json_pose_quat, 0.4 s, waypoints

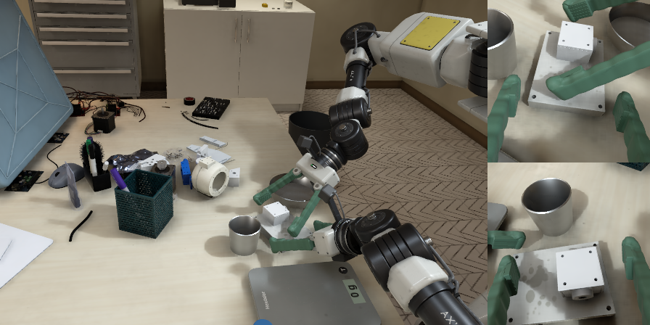R 577 -275 42, 75 31 -59, 38 -93 0, 122. L 540 -209 27, 31 -75 -59, -93 -38 -1, 111. Camera 818 470 623, -18 -85 -50, -98 18 6
{"right": {"position": [0.577, -0.275, 0.042], "rotation": [0.088, -0.875, -0.171, -0.444], "gripper": 0.122}, "left": {"position": [0.540, -0.209, 0.027], "rotation": [0.251, 0.739, -0.498, 0.379], "gripper": 0.111}}

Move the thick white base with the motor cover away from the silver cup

{"right": {"position": [0.574, -0.258, 0.046], "gripper": 0.124}, "left": {"position": [0.515, -0.146, 0.066], "rotation": [0.251, 0.739, -0.497, 0.379]}}
